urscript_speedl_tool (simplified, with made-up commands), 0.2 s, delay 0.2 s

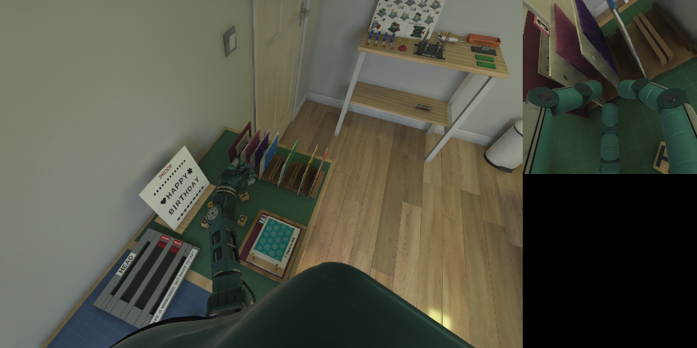R -56 689 560, 34 50 80, 24 78 -58, 20, tips 0 -19 152, 16 9 152, -16 9 152. Base. Head -52 52. Camera 768, 0 78 62, 100 0 0

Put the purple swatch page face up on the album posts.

speedl(in_tool([-0.001, 0.002, 0.049, 0.00, 0.00, 0.00]), a=5)
rq_move(234)
set_thumb([0.000, 0.015, 0.000])
set_index([-0.016, -0.007, 0.000])
set_middle([0.016, -0.007, 0.000])
set_base([0.000, 0.000, 0.00])
set_head([0.00, 0.00])
